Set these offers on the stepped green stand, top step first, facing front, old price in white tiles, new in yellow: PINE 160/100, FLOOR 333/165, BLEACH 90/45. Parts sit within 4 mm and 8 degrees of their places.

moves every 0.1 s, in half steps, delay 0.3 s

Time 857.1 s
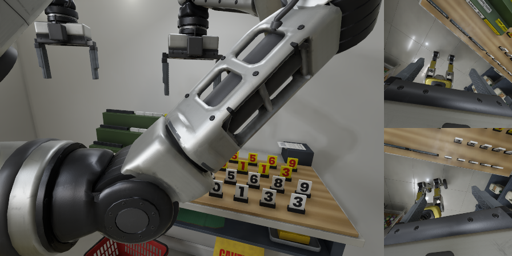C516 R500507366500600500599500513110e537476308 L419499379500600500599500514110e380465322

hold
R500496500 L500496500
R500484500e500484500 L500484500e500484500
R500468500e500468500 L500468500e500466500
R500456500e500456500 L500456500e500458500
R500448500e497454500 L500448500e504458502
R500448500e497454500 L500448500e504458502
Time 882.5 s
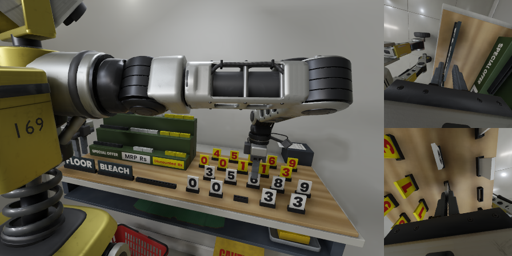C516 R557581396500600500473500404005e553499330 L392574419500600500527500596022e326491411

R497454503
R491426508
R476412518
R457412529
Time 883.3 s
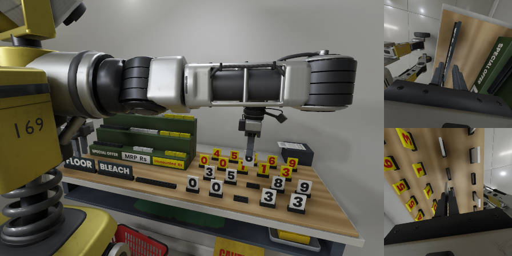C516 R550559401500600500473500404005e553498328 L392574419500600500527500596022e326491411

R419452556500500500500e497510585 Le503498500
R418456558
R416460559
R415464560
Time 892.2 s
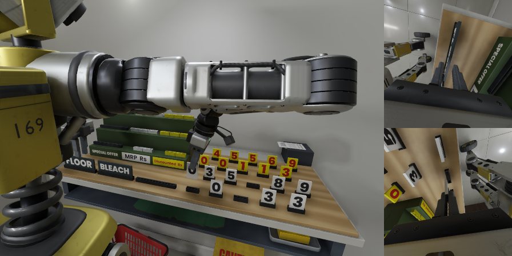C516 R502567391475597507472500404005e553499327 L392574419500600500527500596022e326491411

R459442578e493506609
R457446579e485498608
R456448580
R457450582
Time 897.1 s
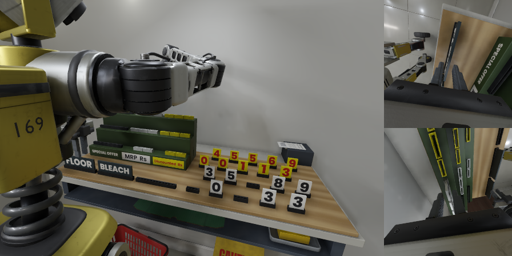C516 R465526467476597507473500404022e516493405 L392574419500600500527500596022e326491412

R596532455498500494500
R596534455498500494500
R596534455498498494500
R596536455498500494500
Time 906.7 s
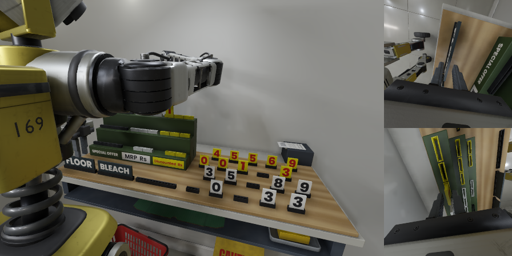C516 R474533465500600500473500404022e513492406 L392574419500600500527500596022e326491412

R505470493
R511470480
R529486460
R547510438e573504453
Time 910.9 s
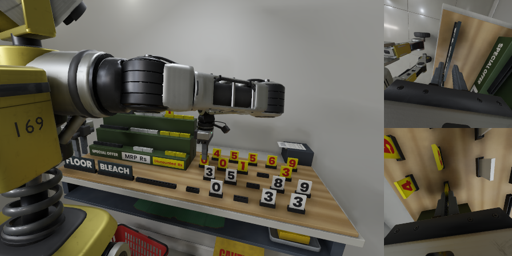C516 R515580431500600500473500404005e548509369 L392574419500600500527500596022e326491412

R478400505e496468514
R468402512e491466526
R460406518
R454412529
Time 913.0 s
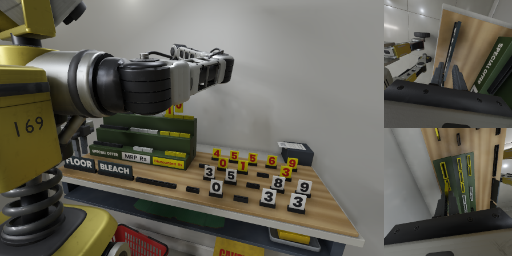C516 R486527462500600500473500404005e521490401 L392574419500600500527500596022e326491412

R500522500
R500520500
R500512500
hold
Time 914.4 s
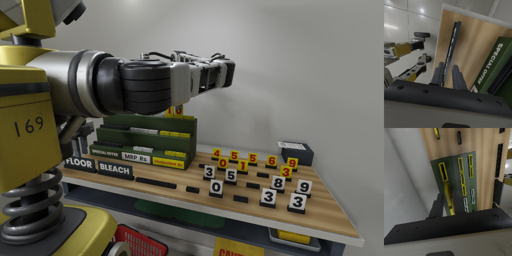C516 R486534462500600500473500404022e522493401 L392574419500600500527500596022e326491412

R519464486
R542488469
R561518455
R570542450e565520444
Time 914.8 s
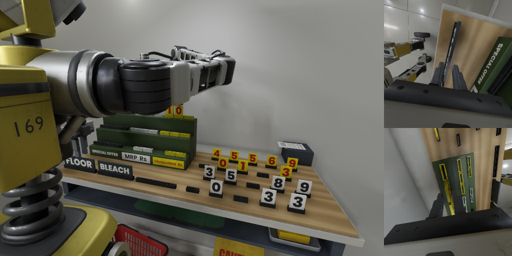C516 R487528461500600500473500404022e522491401 L392574419500600500527500596022e326491412

R570552450e563524438
R569560448e559528433
R568562450e550524436
R566564451
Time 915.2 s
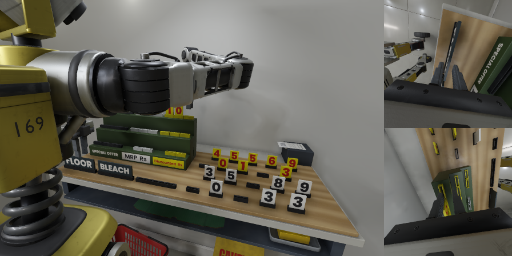C516 R500532452500600500473500404022e533493392 L392574419500600500527500596022e326491412

R565564452
R563568454
R561570455
R559572455
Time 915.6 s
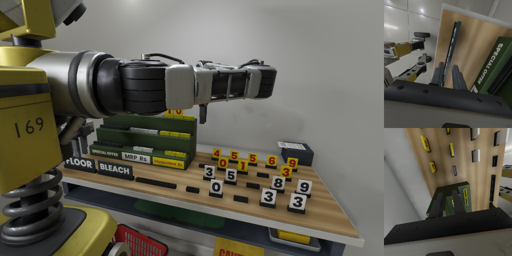C516 R514546441500600500473500404022e544498378 L392574419500600500527500596022e326491412

R556572457
R547570465
R537564473
R524548485
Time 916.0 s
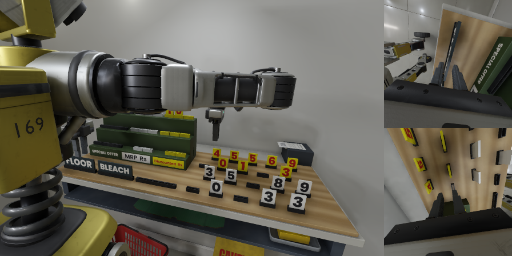C516 R527561431500600500473500404022e550503364 L392574419500600500527500596022e326491411

R510530494
R502514499
hold
R500500500
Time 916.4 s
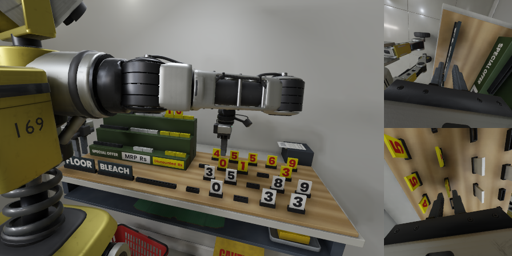C516 R534573426500600500473500404022e552506357 L392574419500600500527500596022e326491411

hold
R500502500
R500516500
R500530500
R500532500
R498524501
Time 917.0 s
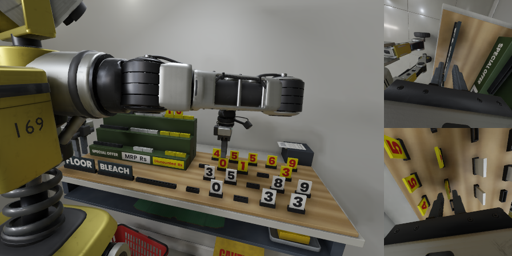C516 R534575426500600500473500404022e552506357 L392574419500600500527500596022e326491412

R500514500
hold
hold
R500500500500500500478
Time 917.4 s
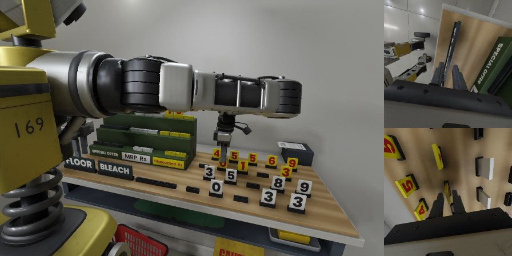C516 R534580426500600500473500404022e552508358 L392574419500600500527500596022e326491412

hold
hold
hold
R500496500
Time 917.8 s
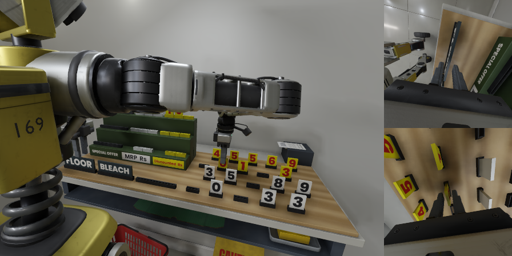C516 R534581426500600500473500404008e551508358 L392574419500600500527500596022e326491412

R500486500
R498468501
R494442505
R488420510e501476504
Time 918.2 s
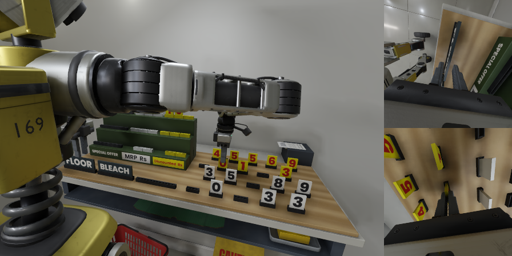C516 R534581426500600500473500404005e551508358 L392574419500600500527500596022e326491412

R479408518
R470404526
R462406533
R459410535
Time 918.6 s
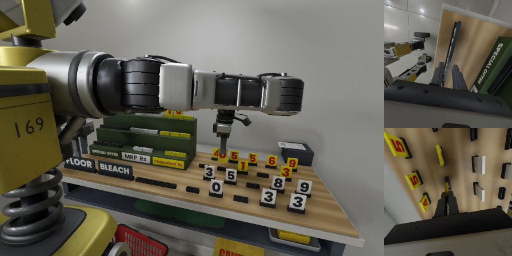C516 R533569427500600500473500404005e552505358 L392574419500600500527500596022e326491412

R456414541
R451418545
R445424550
R441430551e460466566
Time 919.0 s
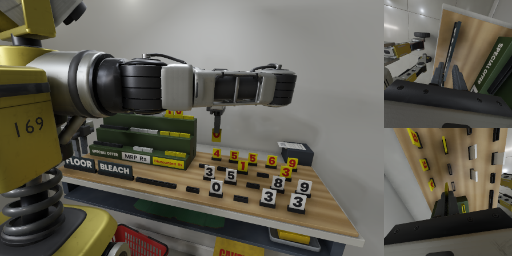C516 R526549434500600500473500404005e550501366 L392574419500600500527500596022e326491412

R435440556
R432452559
R435472559
R442490552
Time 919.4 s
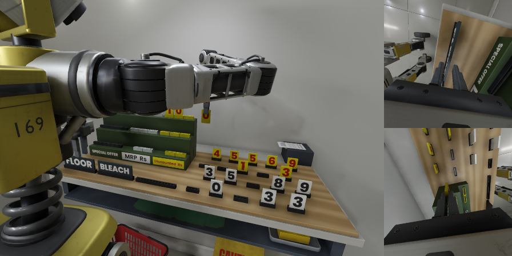C516 R514532444500600500473500404005e542495380 L392574419500600500527500596022e326491412

R459504535
R477512520
R491512508
hold
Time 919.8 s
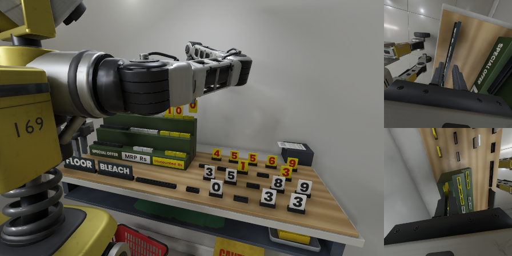C516 R500525456500600499473499404005e530490394 L392574419500600500527500596022e326491412

hold
hold
R501506502
R501512502
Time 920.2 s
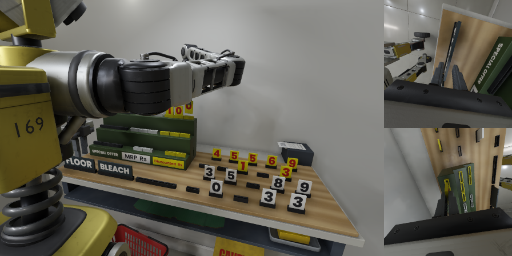C516 R497527459500600500473500404005e528491396 L392574419500600500527500596022e326491412

R500520500
R500522500
R500524500
R500520500
R500512500
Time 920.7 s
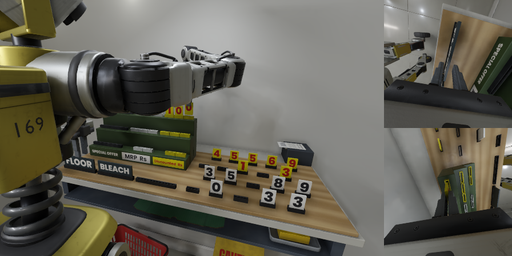C516 R497530459500600500473500404005e528492396 L392574419500600500527500596022e326491412

R500504500
hold
hold
hold
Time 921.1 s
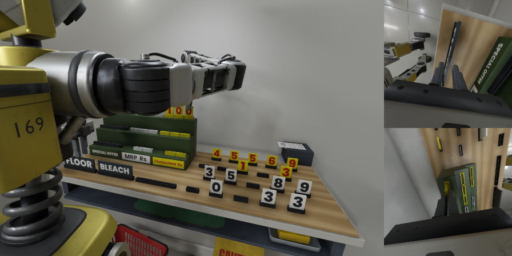C516 R497534459500600500473500404005e529494396 L392574419500600500527500596022e326491412

hold
hold
hold
hold
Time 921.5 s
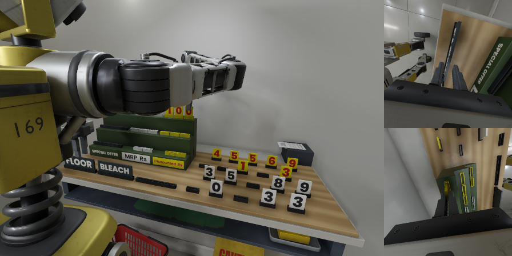C516 R497534459500600500473500404005e529494396 L392574419500600500527500596022e326491412

hold
hold
hold
hold
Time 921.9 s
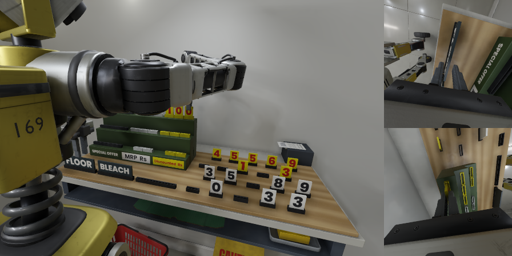C516 R497534459500600500473500404005e529494396 L392574419500600500527500596022e326491412

hold
L500516503
L500532503
L498532501
L500524500
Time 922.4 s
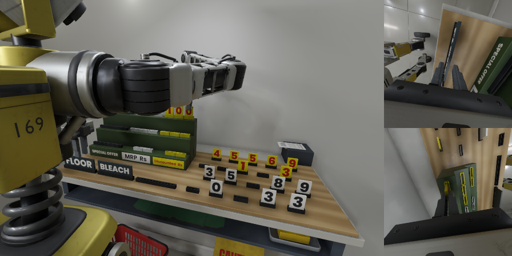C516 R497534459500600500473500404005e529494396 L392574419500600500527500596022e326491412

hold
L500504500
hold
R500500500500500500517 L500500500500500500478
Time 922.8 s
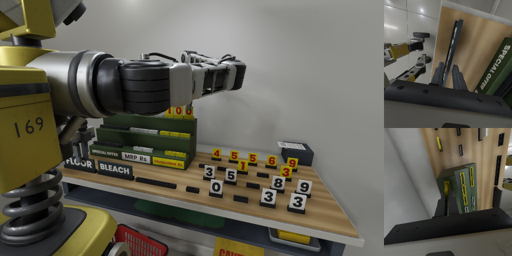C516 R497534459500600500473500404005e529494396 L392581419500600500527500596022e327494413

hold
hold
hold
R500492500 L500494500
R500478500 L500480500
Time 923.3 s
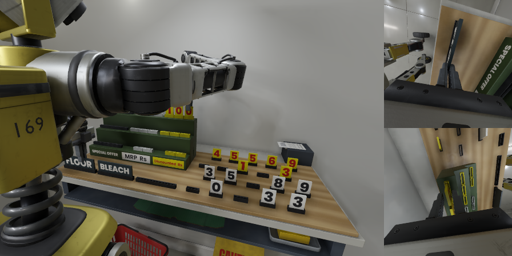C516 R497534459500600500473500404022e529494396 L392581419500600500527500596005e328494413

R502466493 L502456506
R509462479e511480488 L505432515
R519480457e532488467 L510420531
R528516434 L517422551502500499500
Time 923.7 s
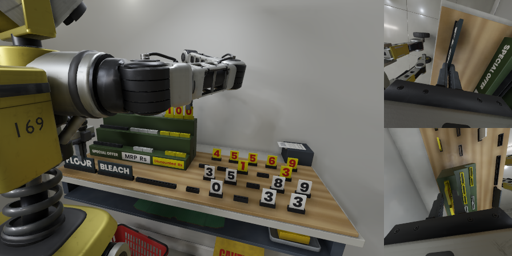C516 R497532459500600500473500404022e528493396 L392579419500600500527500596005e327493412

R534546420 L523430570
R536560416 L528440581503500500500
R534566417 L532448589
R533570419 L531456592e549482524
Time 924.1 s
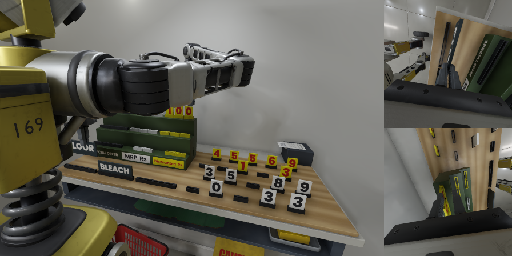C516 R501528450500600500473500404022e535492389 L394563426500600501527499596005e327486411

R533572422 L530460593502500499500
R533574424 L531462594504500499500
R531578426 L530468587
R529580430 L528474579
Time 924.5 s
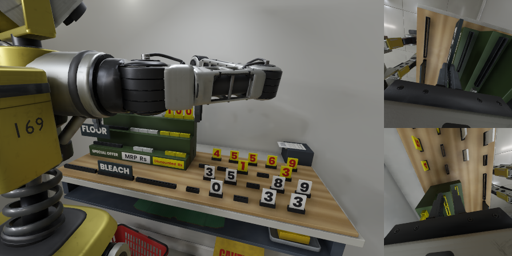C516 R508542432500600500473500404022e547499372 L401552444500600501527499596005e336482415

R526580435 L522486563503500500500
R522576446 L514498541
R516562463 L507504520
R509544479
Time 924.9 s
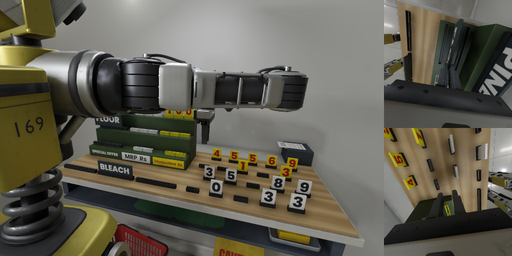C516 R515559416500600500473500404022e553503355 L407544463501600502527497596005e348482420

R502526490
R500510497
R500502500
hold
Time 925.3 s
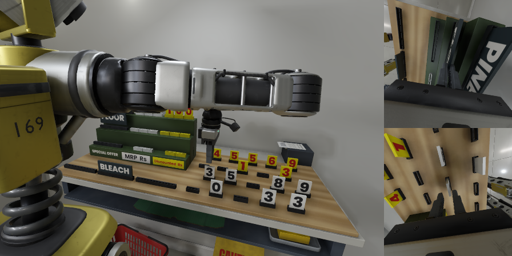C516 R519573408500600500473500404022e554504346 L409544469501600504527496596005e353483422

hold
L500508500
L500514500
L500520500
L500522500
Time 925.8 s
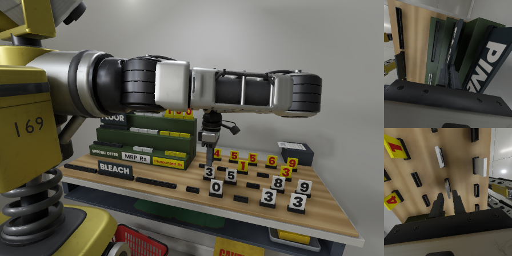C516 R519574407500600500473500404022e554504346 L409544469501600504527496596005e353483422

L500522500
L500520500
hold
L500504500
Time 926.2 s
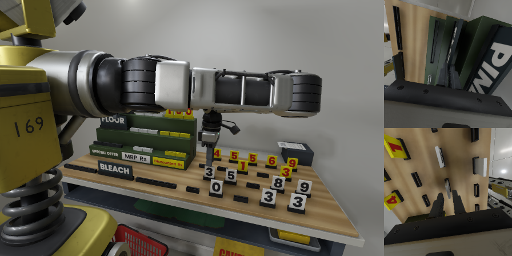C516 R519574407500600500473500404022e554504346 L409548469501600504527496596005e353485422

hold
hold
R500518500
R502532499
R502534499
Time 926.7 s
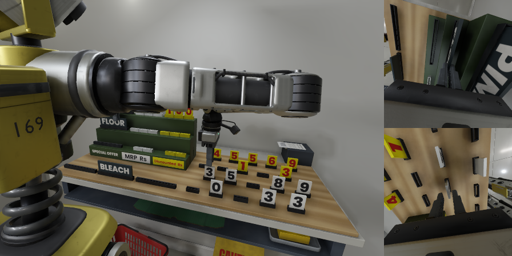C516 R519574407500600500473500404022e554504346 L409551469501600504527496596005e353486422

R499526498
R500514500
hold
R500500500
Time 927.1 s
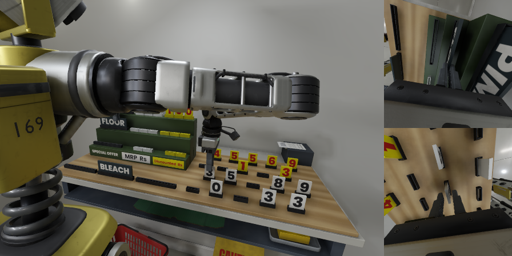C516 R519580407500600500473500404022e554505347 L409551469501600504527496596005e353486422

R500500500500500500478 L500502500500500500517
hold
R500500500
hold
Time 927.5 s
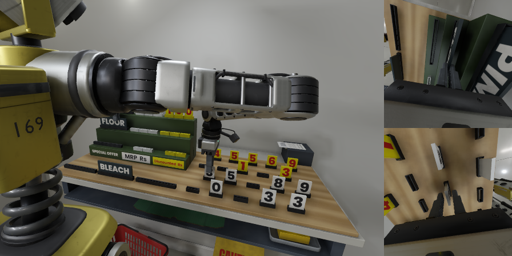C516 R519581407500600500473500404022e554506347 L409551469501600504527496596005e353486422

R500498500 L500498500
R500486500 L500486500
R498466501 L499474498
R494440505 L504470489
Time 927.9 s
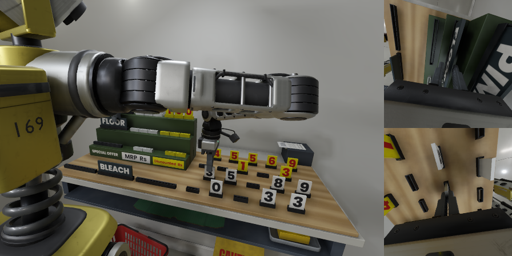C516 R519581407500600500473500404005e554506347 L409551469501600504527496596022e353486422

R484418509 L511476472
R467412520 L522496446e492482494
R448418534500500500500e492488555 L530518424497500500500e492486494
R433432545 L534532410
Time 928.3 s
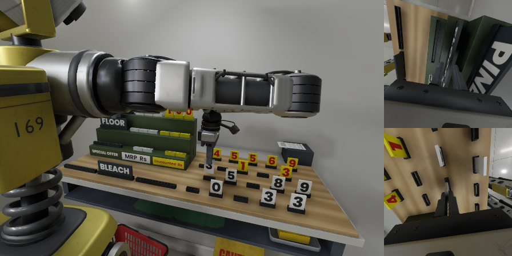C516 R518572408500600500473500404005e554505346 L410546467501600504527496596022e352484422

R422444551502500499500 L537538408
R414456553 L537542408498500501500
R412466554 L537544408
R412472557e449484594 L537546408497500500500
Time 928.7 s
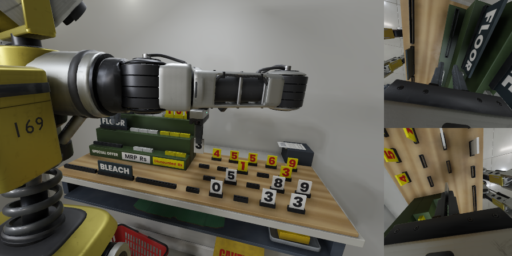C516 R506555415500600500473500404005e552502357 L416550450501600503527497596022e351481421

R411476559503500500500e445482590 L535548409497500500500
R409480560e434488589 L534548410497500500500
R408484558 L535548412497500500500
R408488558 L531546420
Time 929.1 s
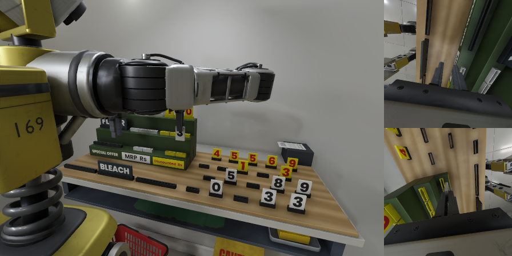C516 R487548427501600501473501404005e543500379 L424560431500600502527498596022e355483422

R411490559503500500500 L526544432497500500500
R409492560 L518534453
R408494558 L510522475
R408496558503500500500 L503512492
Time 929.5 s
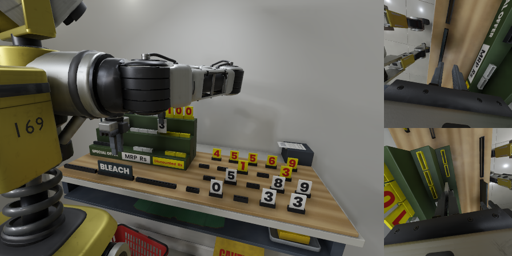C516 R467544440501600501473502404005e528498397 L431570413500600501527499596022e365487424

R411498559e402488540 L500504497e504496499
R418502555
R429504546503500500500
R449508533
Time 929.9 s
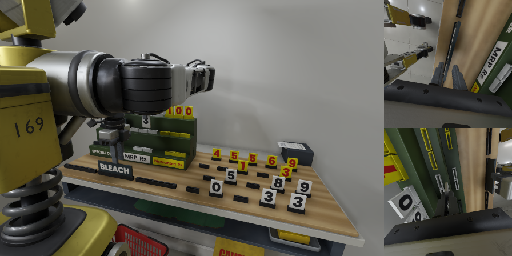C516 R447543453501600502473503404005e508497409 L433574408500600500527500596022e370490425

R471510522
R489506509
R497502503
hold
